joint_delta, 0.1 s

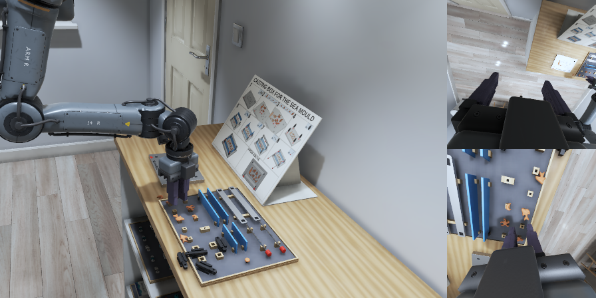R joints -21 -1 0 110 36 -89 31, 293 -288 67, 0 1 -100, -92 -38 0, 23. L joints 153 49 -142 106 -83 35 131, 440 374 554, 0 0 -100, 0 -100 0, 94. Torso joints 726. Base. Camera -6 -1152 665, 39 81 -44, 91 -40 8

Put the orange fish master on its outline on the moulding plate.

R502480554493479505456500 L500500500500500500500500 B500500500
